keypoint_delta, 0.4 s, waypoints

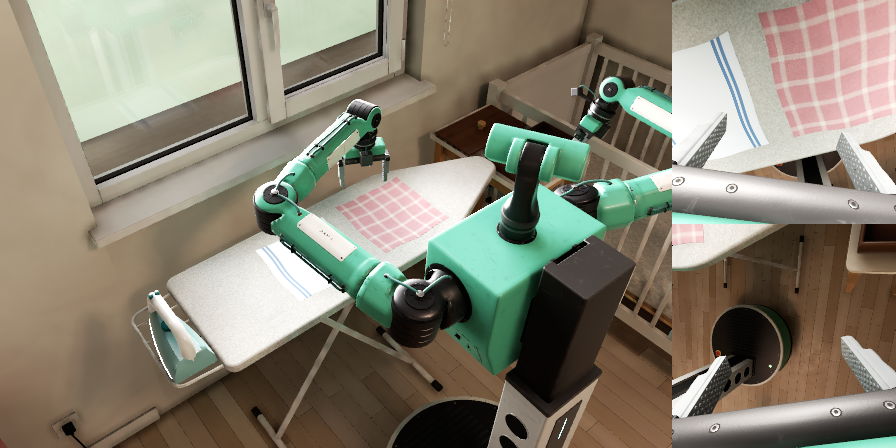R 644 1087 1457, -38 92 -6, 58 29 76, 110. L 43 1104 1375, 0 100 -1, 98 0 17, 110. Base. Camera 1356, -2 68 73, 100 3 0

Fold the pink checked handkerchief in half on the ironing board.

R355518520537507464428478518 L495511504499501450501501551 B500500500
